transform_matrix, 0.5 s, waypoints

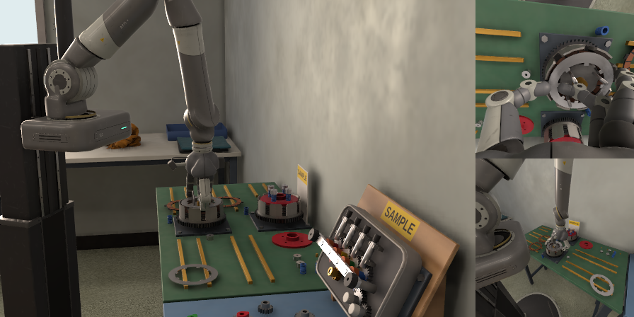R 390 152 81, -3 5 -100, -48 88 6, 12, tips 0 -19 157, 30 113 166, 0 16 160, -30 113 166. Base. Camera 1012 -1365 594, -31 93 -22, 95 32 -1
matrix: -0.878 -0.478 -0.028 0.390 -0.479 0.876 0.053 0.152 -0.001 0.060 -0.998 0.081; gripper: 0.012; thumb: 0.000 -0.019 0.157; index: 0.030 0.113 0.166; middle: 0.000 0.016 0.160; ring: -0.030 0.113 0.166
base: 0.000 0.000 0.000

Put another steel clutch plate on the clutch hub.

matrix: -0.878 -0.479 -0.025 0.390 -0.479 0.877 0.045 0.153 0.000 0.051 -0.999 0.081; gripper: 0.023; thumb: 0.000 -0.024 0.157; index: 0.030 0.112 0.167; middle: 0.000 0.020 0.160; ring: -0.030 0.114 0.165
